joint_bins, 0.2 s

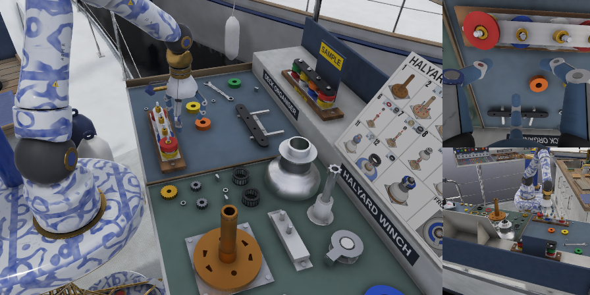R joints -59 25 -32 113 17 48 -40, 406 219 958, -1 -1 -100, 54 84 -2, 81, tips 0 -48 147, 42 24 147, -42 24 147. Torso joints 551. Base. Camera 182 -595 1577, 30 69 -66, 92 -39 1

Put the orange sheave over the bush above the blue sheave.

139 156 136 95 138 135 130 146 128 128 128 128 128 128 128 128 128 128 128 128 128
